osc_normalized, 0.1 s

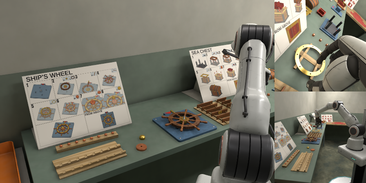R 71 -792 83, 0 2 -100, -58 -82 -1, 35, tips 30 28 177, 30 106 178, 9 62 105, -14 57 93, -31 56 84. Base. Camera 81 583 603, 39 -84 -38, -91 -42 -1

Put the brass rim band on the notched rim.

[-0.047, -0.107, -0.036, -0.002, 0.006, 0.153, 0.50, 0.000, 0.000, 0.000, 0.000, 0.000, 0.000, 0.000, 0.000, 0.000, 0.000, 0.000, 0.000, 0.000, 0.000, 0.000, 0.000, 0.000, 0.000]
